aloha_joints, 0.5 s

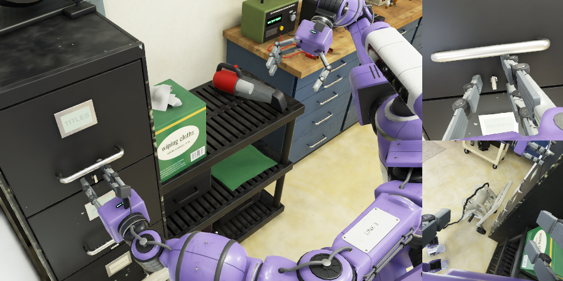R joints 1 103 69 136 -51 60 1, 357 -115 1344, 41 66 -62, 88 -47 9, 128. L joints 94 75 -76 70 22 30 -101, 826 223 1246, 70 -71 0, -71 -70 10, 40. Torso joints 475. Camera 492 822 1930, 7 -75 -66, -100 -10 0
[1.640, 1.308, -1.328, 1.228, 0.382, 0.529, -1.765, 0.31, 0.020, 1.800, 1.209, 2.367, -0.885, 1.049, 0.020, 1.00, 0.475]

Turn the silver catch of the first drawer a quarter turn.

[1.547, 1.483, -1.297, 1.371, 0.448, 0.582, -1.823, 0.31, 0.020, 1.798, 1.209, 2.365, -0.885, 1.050, 0.017, 1.00, 0.475]
